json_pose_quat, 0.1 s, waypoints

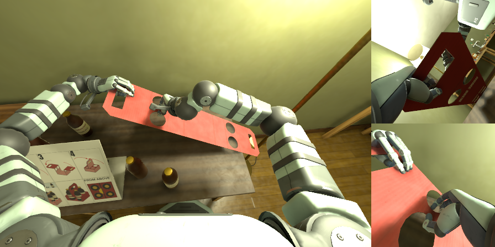R 498 109 226, 1 58 -82, 100 -1 0, 7, tips 14 25 92, 15 50 93, 6 38 53, -8 36 46. L 526 208 288, -2 -81 -59, 13 58 -81, 0, tips 13 -32 103, 18 -41 105, 3 -40 103, -11 -38 102. Base. Head 0 57. Camera 126 2 710, 54 0 -84, 0 -100 0
{"right": {"position": [0.498, 0.109, 0.226], "rotation": [0.212, -0.677, -0.671, -0.216], "gripper": 0.007, "thumb": [0.014, 0.025, 0.092], "index": [0.015, 0.050, 0.093], "middle": [0.006, 0.038, 0.053], "ring": [-0.008, 0.036, 0.046]}, "left": {"position": [0.526, 0.208, 0.288], "rotation": [0.021, 0.063, 0.888, -0.455], "gripper": 0.000, "thumb": [0.013, -0.032, 0.103], "index": [0.018, -0.041, 0.105], "middle": [0.003, -0.040, 0.103], "ring": [-0.011, -0.038, 0.102]}, "base": [0.000, 0.000, 0.000], "head": [-0.001, 0.999]}

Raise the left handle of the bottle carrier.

{"right": {"position": [0.497, 0.109, 0.227], "gripper": 0.000, "thumb": [0.017, 0.045, 0.079], "index": [0.020, 0.030, 0.079], "ring": [-0.008, 0.035, 0.047]}, "left": {"position": [0.526, 0.207, 0.288], "rotation": [0.021, 0.063, 0.889, -0.454], "thumb": [0.017, -0.062, 0.086], "index": [0.016, -0.020, 0.093], "middle": [0.004, -0.034, 0.099], "ring": [-0.010, -0.034, 0.099]}, "head": [-0.018, 0.983]}
